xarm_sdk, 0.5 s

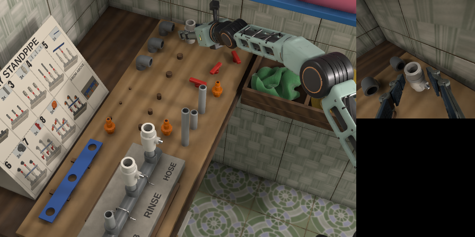R 862 -317 68, 78 -27 -57, -33 -94 0, 56. Base. Camera 95 672 1156, 40 -48 -78, -77 -64 0
arm.set_servo_cartesian([862.4, -317.5, 68.4, 179.9, -55.2, -19.0])
arm.set_gripper_position(342)
base.move(0.0, 0.0, 0.0)

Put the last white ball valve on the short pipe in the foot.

arm.set_servo_cartesian([862.9, -318.1, 69.3, 179.8, -55.4, -19.0])
arm.set_gripper_position(96)
